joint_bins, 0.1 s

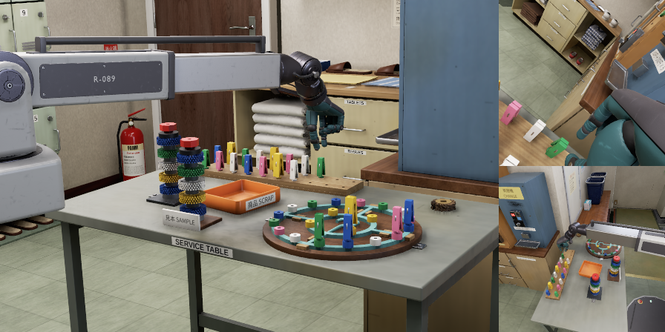R joints 0 86 268 13 -51 -22, 896 47 110, -1 0 -100, 95 30 -1, 8, tips 15 29 122, 15 67 123, 6 36 87, -8 31 78, -19 32 70. Torso joints 666. Base. Camera -477 -1365 542, 61 75 -24, 77 -63 -3

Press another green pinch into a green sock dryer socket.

127 127 129 128 129 129 21 128 128 128 128 128 128 128 128 128 128 128 128 128 128 128 128 128 128 128
